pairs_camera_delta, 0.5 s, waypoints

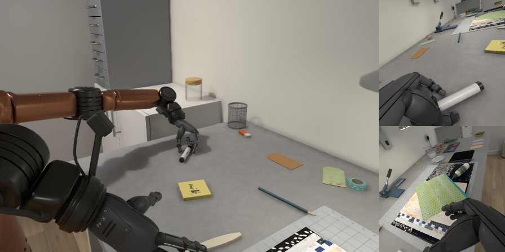R -18 132 388, 54 20 82, 60 59 -54, 81, tips 13 -10 103, 18 89 104, 3 90 105, -11 90 102. L -7 85 1009, -9 98 -17, -98 -6 21, 22, tips 13 -15 104, 12 -63 106, 5 -36 62, -9 -34 55. Camera 454, -1 -93 -36

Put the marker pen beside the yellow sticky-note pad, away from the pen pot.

R: position x=+0 y=+0 z=+0 | L: position x=+0 y=+0 z=+0 grip=-13 thumb thumb_x=-1 thumb_y=-7 thumb_z=+0 index index_x=+0 index_y=+12 index_z=+0 middle middle_x=+0 middle_y=+0 middle_z=+0 ring ring_x=+0 ring_y=+0 ring_z=+0
